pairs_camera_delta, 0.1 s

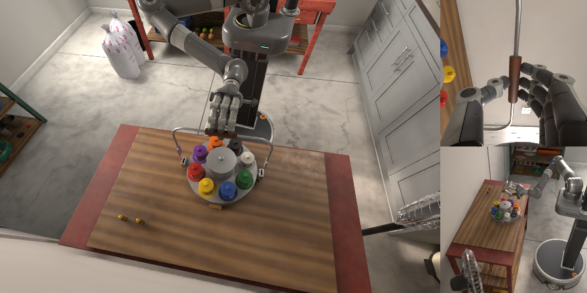R 5 -50 627, -18 85 -49, -1 -50 -86, 15, tips 0 -19 174, 30 20 177, 0 20 177, -30 20 177. Base. Camera 834, -2 -50 -87

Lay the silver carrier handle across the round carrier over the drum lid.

position x=+0 y=+3 z=+7 grip=-15 thumb thumb_x=+0 thumb_y=+22 thumb_z=-10 index index_x=+0 index_y=-11 index_z=-4 middle middle_x=+0 middle_y=-12 middle_z=-5 ring ring_x=+0 ring_y=-11 ring_z=-4 | base forward=+0 left=+0 turn_left=+0.0
